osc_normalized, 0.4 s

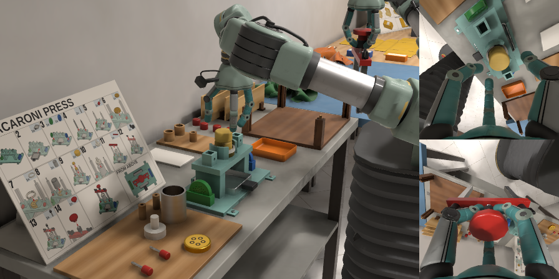R 275 -297 337, 0 0 -100, 24 97 0, 20, tips 0 -19 146, 16 8 145, -15 8 145. L 522 46 185, 0 0 -100, 99 -13 0, 58, tips 0 69 146, 18 -11 149, -19 -11 149. Base. Camera 102 1189 620, 36 -86 -37, -92 -39 0

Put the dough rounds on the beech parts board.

[0.000, 0.000, 0.000, 0.000, 0.000, 0.000, 0.51, 0.000, 0.000, 0.000, 0.000, 0.000, 0.000, 0.000, 0.000, 0.000, -0.004, 0.007, 0.004, 0.000, 0.000, 0.000, 0.31, 0.000, 0.014, -0.005, -0.031, 0.016, -0.012, 0.036, 0.021, -0.008, 0.000, 0.000, 0.000]
